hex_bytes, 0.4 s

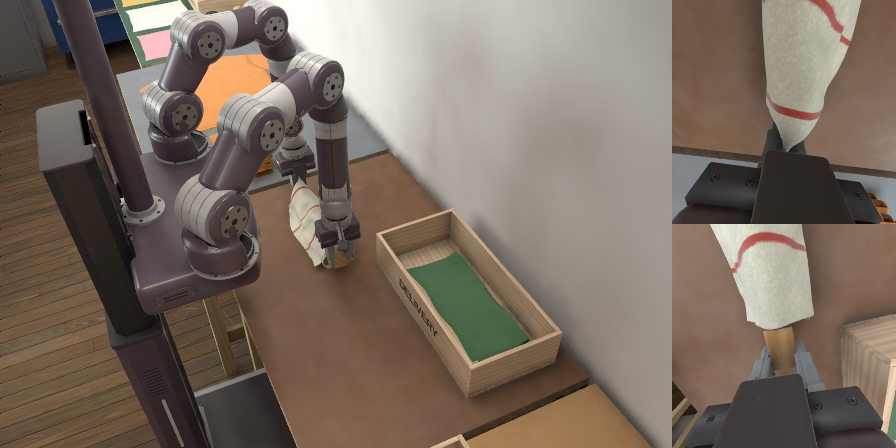R -57 1064 1077, -1 100 4, 94 0 33, 31. L -168 1079 1371, 1 100 0, -94 1 -35, 9. Base. Camera 1923, -4 66 75, 100 6 0

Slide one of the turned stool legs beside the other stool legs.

80180381F7EF7FF8008FE800800800800800800ED7800800800
